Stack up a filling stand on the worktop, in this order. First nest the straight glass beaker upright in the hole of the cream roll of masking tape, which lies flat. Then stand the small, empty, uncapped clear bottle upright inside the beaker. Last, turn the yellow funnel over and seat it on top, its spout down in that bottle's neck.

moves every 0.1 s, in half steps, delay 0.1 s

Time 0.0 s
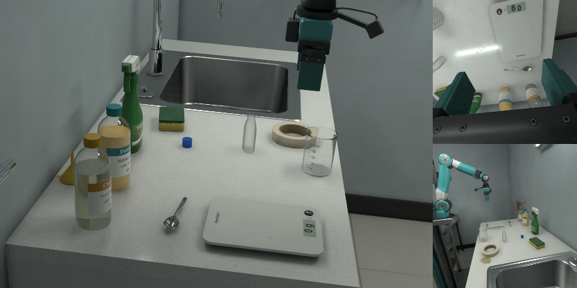C524 R545584514500600500491500400094e615501520

hold
R502500509
R508502523
R517504547
R526504569
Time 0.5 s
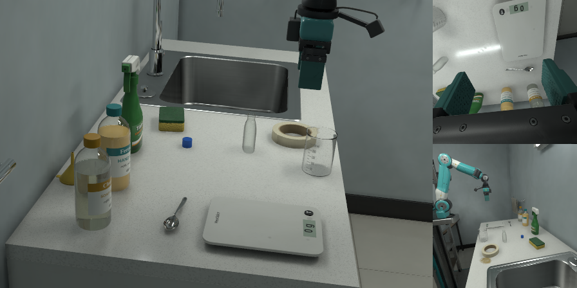C524 R546585519500600500491500400094e616501521

R532504588
R534506596
R534508599
R536508598
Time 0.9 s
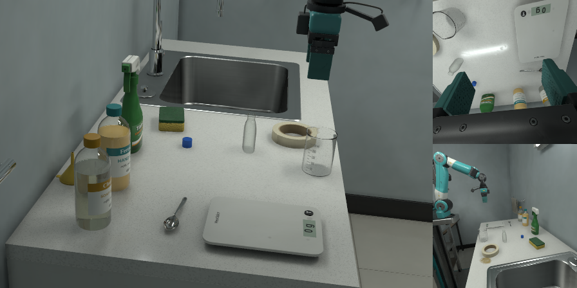C524 R553586538500600500491500400094e621500525

R536506600
R536506598
R534506596
R533506595
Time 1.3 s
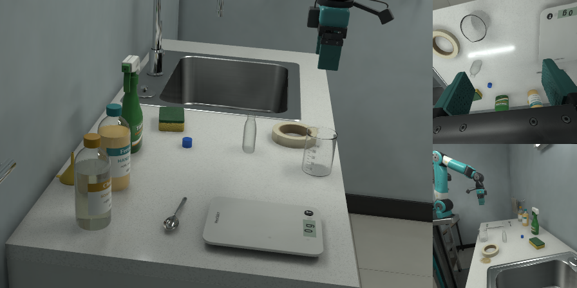C524 R561587558500600499491499400094e623500530

R527504576
R519504556
R510502529
R502502511
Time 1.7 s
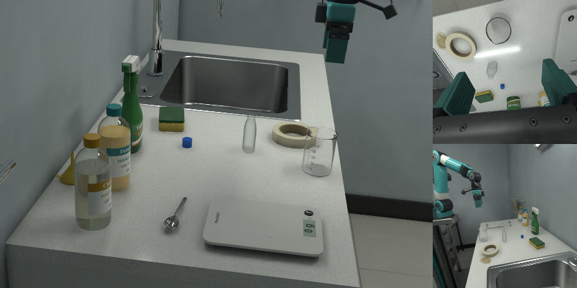C524 R565588571500600500491500400094e622500533

R501500501
R500500500
hold
R500502500
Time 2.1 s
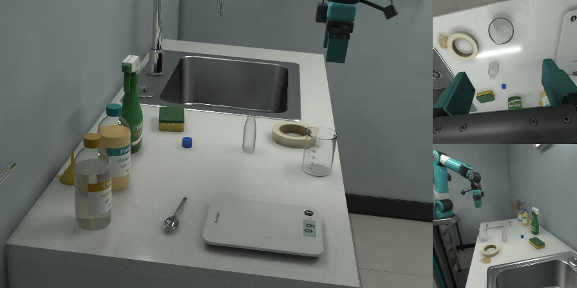C524 R565588571500600500491500400094e622500533

R500512500e500512500
R500526500e500526500
R500538500e500538500
R500548500e499544501
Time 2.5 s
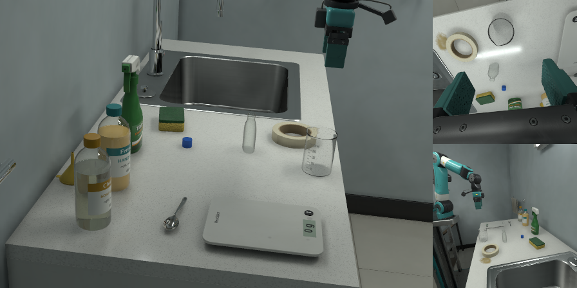C524 R565594571500600500491500400094e622505533

R500554500e497546503
R500552500e497546503
R500544500e500544500
R500542500e501544499
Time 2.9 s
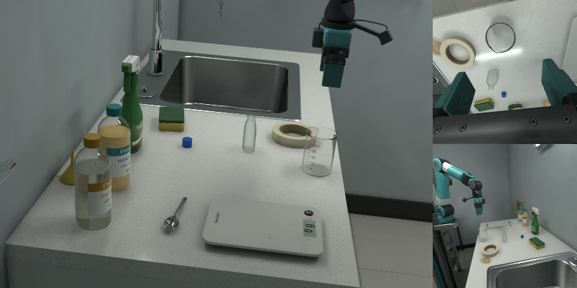C524 R565604571500600500491500400094e621514534

R500544500e501544499
R500544500e500544500
R499544499e500544500
R499542499e501544499
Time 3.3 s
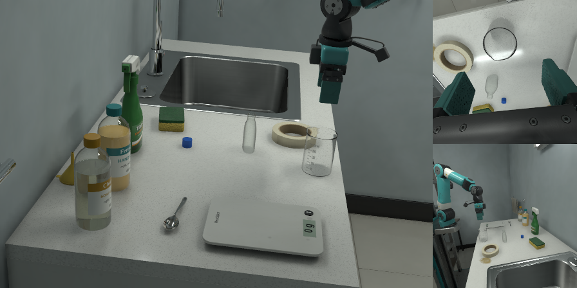C524 R565613571500600500491500400094e621523534

R500544500e500544500
R503542500e501544499
R501544499e500544500
R500542500e501544499
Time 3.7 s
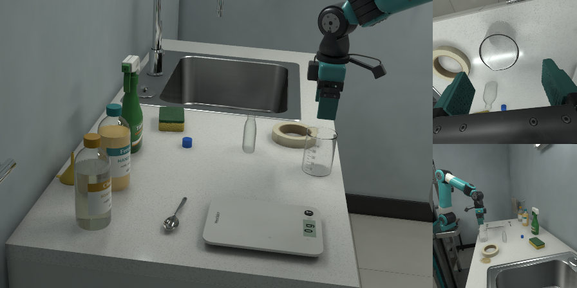C524 R565622571500600500491500400094e621532534

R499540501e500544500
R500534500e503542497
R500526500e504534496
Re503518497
